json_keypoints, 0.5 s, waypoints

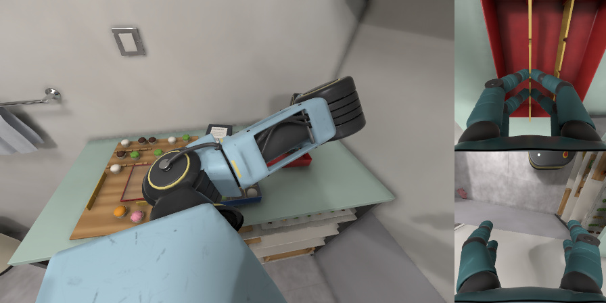R 484 -205 244, 0 0 -100, 0 100 0, 112, tips 19 -66 131, 19 66 131, -19 66 131, -19 -66 131. L 507 481 56, 0 0 -100, 26 96 0, 0, tips 19 6 131, 19 -7 131, -19 -7 131, -19 7 131. Base. Head 70 44. Camera 83 77 560, 25 67 -70, 94 -35 0
{"right": {"points": [484.2, -204.7, 363.5, 483.9, -270.5, 243.5, 484.0, -138.8, 243.5], "thumb": [18.6, -65.8, 131.2], "index": [18.6, 65.7, 131.2], "middle": [-18.6, 65.7, 131.2], "ring": [-18.6, -65.7, 131.2]}, "left": {"points": [507.1, 481.4, 176.1, 510.1, 491.0, 56.1, 504.8, 471.7, 56.1], "thumb": [18.6, 6.3, 130.7], "index": [18.6, -7.4, 130.9], "middle": [-18.6, -7.2, 130.7], "ring": [-18.6, 6.7, 130.7]}, "base": [0.0, 0.0, 0.000], "head": [1.215, 0.771]}

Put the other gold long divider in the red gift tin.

{"right": {"points": [484.2, -204.6, 363.5, 483.9, -270.4, 243.5, 484.0, -138.7, 243.5]}, "left": {"points": [506.7, 480.8, 166.3, 509.6, 490.4, 46.3, 504.4, 471.1, 46.3], "thumb": [18.6, -2.7, 126.7], "index": [18.6, 8.7, 122.6], "middle": [-18.6, 7.8, 123.2], "ring": [-18.6, -8.3, 123.3]}, "base": [0.1, 0.0, 0.000], "head": [1.212, 0.771]}
